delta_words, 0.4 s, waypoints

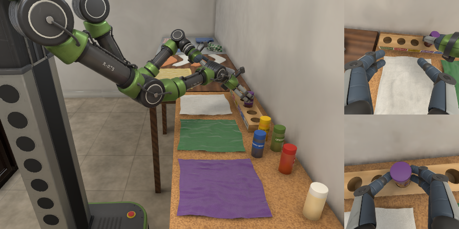R 344 461 1090, 77 64 -3, -4 -1 -100, 34, tips 0 -27 145, 12 24 146, -12 25 147. L 197 377 1238, 77 64 -3, -4 0 -100, 69, tips 0 43 146, 12 -43 146, -12 -43 146. Base. Camera 1369, -1 45 89, 100 2 0

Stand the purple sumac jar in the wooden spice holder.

R down 1 tipaway 0 open 1t500498500i500501500m500501500 L right 0 tipaway 0 open 1t500499500i500501500m500501500
